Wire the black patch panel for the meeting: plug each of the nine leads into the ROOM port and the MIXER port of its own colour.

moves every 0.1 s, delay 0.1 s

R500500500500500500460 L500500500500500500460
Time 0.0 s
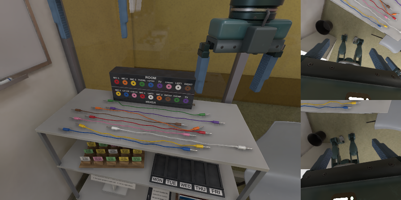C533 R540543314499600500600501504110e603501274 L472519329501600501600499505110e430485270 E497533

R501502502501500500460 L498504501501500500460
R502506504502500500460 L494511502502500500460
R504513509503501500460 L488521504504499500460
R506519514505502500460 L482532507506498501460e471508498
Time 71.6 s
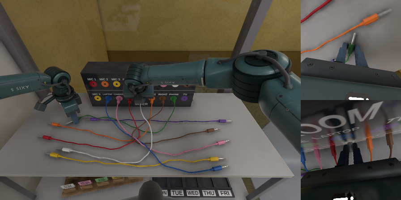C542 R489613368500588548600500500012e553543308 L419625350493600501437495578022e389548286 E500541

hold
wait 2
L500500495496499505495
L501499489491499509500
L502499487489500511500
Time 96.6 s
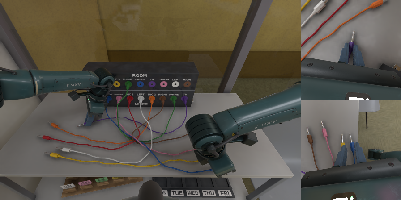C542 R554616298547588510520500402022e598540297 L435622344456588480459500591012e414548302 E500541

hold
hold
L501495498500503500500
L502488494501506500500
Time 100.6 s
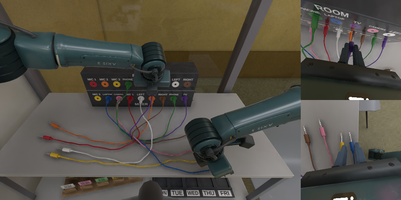C542 R554619298547588510520500402022e598542297 L502593358500588548600500500012e433530306 E500541

hold
R501502500 L500499502
R501504499 L500499504
R502506499 L501500505
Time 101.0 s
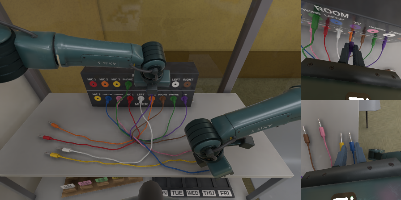C542 R554620298547588510520500402022e598542297 L502592359500588548600500500012e433530306 E500541

R501506500 L501500504
R501506500 L501500504
R500506500 L500500504
R500506500 L500500505
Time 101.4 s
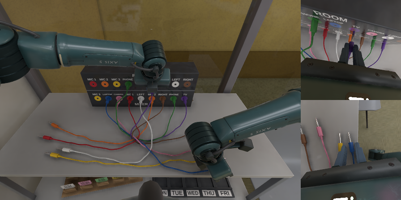C542 R555622298547588510520500402022e598543297 L502592361500588548600500500012e434530306 E500541

R500505500 L500500504
R500505500 L501501504
R500506500 L500501504
hold
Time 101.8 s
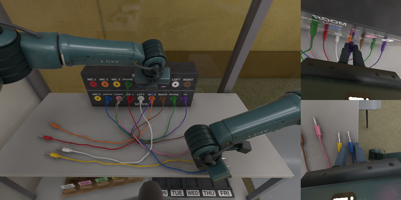C542 R555625298547588510520500402022e597545297 L502592363500588548600500500012e434531306 E500541

hold
hold
R500502500500500501477 L500500506
R500501500 L500500511
L501500514
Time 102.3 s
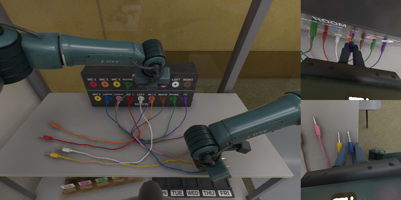C542 R555625298548587510520500402020e597545298 L502593364500588548600500500012e435531307 E500541

L501500518
L500500518
L500500522
L500500521
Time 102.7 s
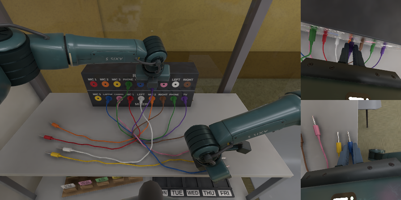C541 R555625298547588510520501402012e598545298 L502593368499589546600501500012e438533308 E500541

R500499502
R500494501 L500500506
R500489501 L500500500
R501492501 L500500499
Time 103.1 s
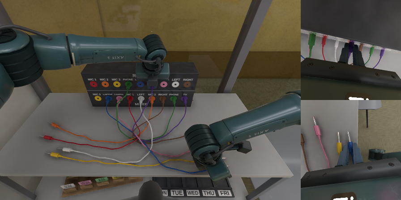C542 R554624298547588510520501402012e598545298 L502593369499589546600500500012e438533307 E500541

hold
R500499500
hold
L501500499500500500510
hold
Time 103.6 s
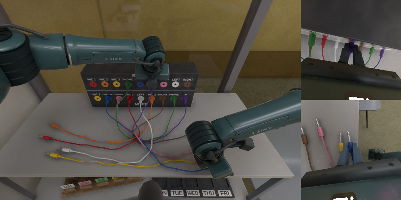C542 R555621298547588510520500402012e598543297 L502592369500588548600500500012e437532307 E500541

hold
hold
R500499500 L499499500
R497493502500497500500 L499495498
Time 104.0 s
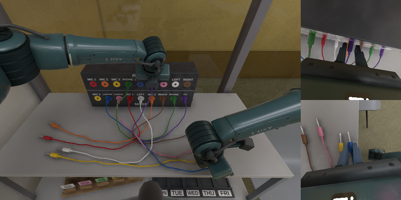C542 R555621298547588510520500402012e598543297 L502593368500588548600500500022e437532307 E500541

R494484505500494500500 L498489494
R489472509500490499500 L492483487500497500500
R485462513500486499500 L484480479499492500500
R482458516500484500500 L473482473500487500500
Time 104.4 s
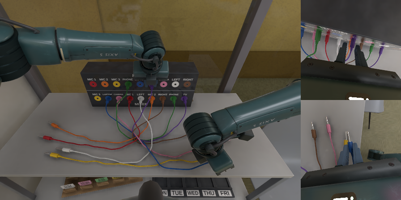C542 R551613301546588515531500405012e597539297 L499587364498588548600500503022e434529306 E500541

R479459518500483500500 L463487470500484500500e472482490
R474467522500483499500 L456495470500482500500
R468475527500483499500 L453500471499481500500
R464482530500483500500 L453505471499481501500
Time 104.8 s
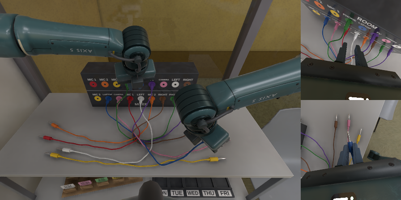C542 R539596311540587527556500417012e590527299 L481583350486588546595499530022e419522301 E500541

R461485532500482500500e474489508 L453507471499481501500
R460486533500482500500e473490507 L453512472500481500500
R460486533500482500500 L454517473500480500500
R460487532500483500500 L456522474499481501500
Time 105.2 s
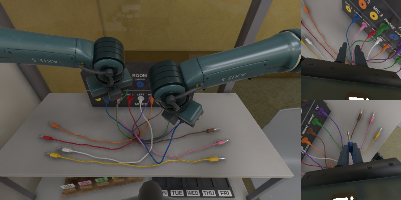C542 R522589325532588536576499435012e578523302 L462587338474588540583499555022e406523295 E500541

R460487532500483500500 L458525474499481501500
R460488532500482501500 L458526474500481500500e476510486
R460491532501482501500 L459525473500481500500
R460497532501483500500 L459525473500481500500
